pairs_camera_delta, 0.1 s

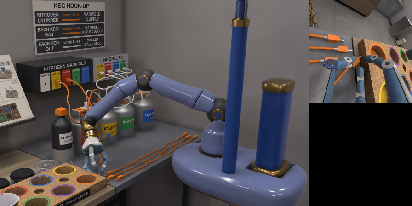R -236 272 1522, 24 77 -60, -89 -7 -44, 27, tips 0 -22 147, 19 11 147, -19 11 147. Base. Camera 702, 2 -97 -26

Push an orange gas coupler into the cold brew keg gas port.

position x=+1 y=+12 z=-1 rotation rx=-0.1 ry=+0.2 rz=+0.2 grip=+1 index index_x=+0 index_y=+0 index_z=+0 middle middle_x=+0 middle_y=+0 middle_z=+0 | base forward=+0 left=+0 turn_left=+0.0
